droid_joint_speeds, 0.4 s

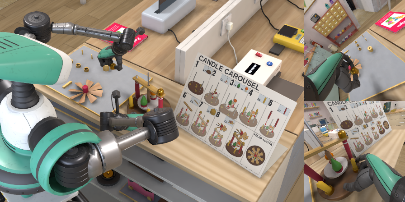R joints 90 7 -124 102 -160 85 7, 489 59 30, 59 48 -65, 64 -77 2, 50, tips 23 3 125, 20 93 126, 6 44 72, -10 40 65, -21 39 59. L joints 98 41 -100 90 74 -115 149, 498 277 142, 1 0 -100, 24 -97 0, 10, tips 17 -28 107, 18 -63 109, 7 -45 63, -10 -42 56, -22 -41 51. Torso joints 303. Base. Camera -289 -935 1277, 47 57 -68, 77 -64 -1

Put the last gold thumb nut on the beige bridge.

[0.00, 0.00, 0.00, 0.00, 0.00, 0.00, 0.00, 0.48, 0.000, 0.000, 0.000, 0.000, 0.000, 0.000, 0.000, 0.000, 0.000, 0.000, 0.000, 0.000, 0.000, 0.000, 0.000, 0.32, -0.80, -0.39, -0.76, 0.68, 0.05, 0.29, 1.00, 0.000, 0.000, 0.000, 0.000, 0.000, 0.000, 0.000, 0.000, 0.000, 0.000, 0.000, 0.000, 0.000, 0.000, 0.000, -0.002, 0.000, 0.000, 0.000]
